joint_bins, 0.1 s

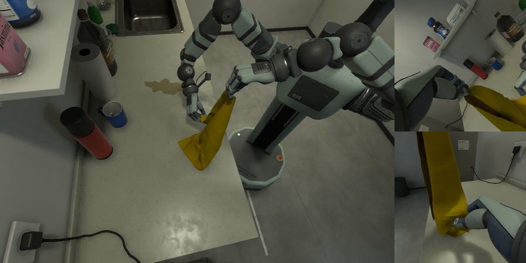R joints 148 34 -44 111 -66 -25 -14, 416 -307 91, -11 75 -66, 99 15 0, 0, tips 11 33 106, 14 42 105, 3 39 106, -11 38 102. L joints 132 -7 102 65 59 -5 -53, 460 -233 359, 24 -30 -92, -56 73 -38, 0, tips 12 -31 106, 17 -42 105, 4 -40 106, -10 -38 102. Torso joints 695. Camera 822 -136 755, -44 -22 -87, -55 83 7

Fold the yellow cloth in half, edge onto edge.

135 124 121 121 128 123 129 0 128 128 128 128 128 128 128 128 128 128 128 128 130 127 128 128 130 127 129 0 128 128 128 128 128 128 128 128 128 128 128 128 128
